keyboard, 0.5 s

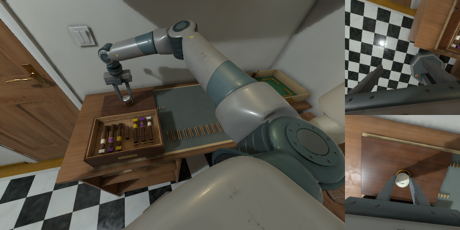R -278 515 559, 0 100 0, 97 0 23, 46. L -556 330 42, 0 100 0, 80 0 60, 128. Base. Head -37 50. Camera 1432, 0 77 63, 100 0 0

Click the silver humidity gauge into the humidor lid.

R> d2 f5 w1 x10
